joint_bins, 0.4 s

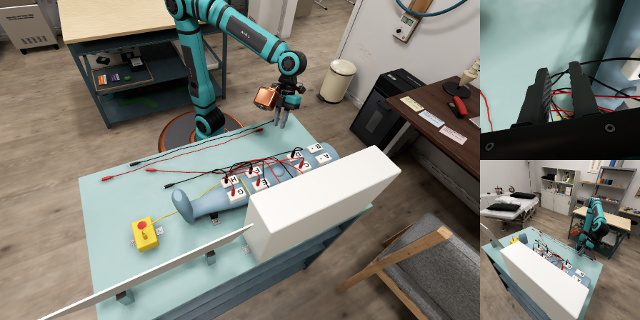R joints -7 -18 117 -24 70 99, 528 -31 976, 25 -35 -90, 97 11 22, 21. Base. Camera 899 -668 1651, -40 47 -79, 69 72 7

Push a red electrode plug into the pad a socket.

156 121 136 184 131 110 48 128 128 128
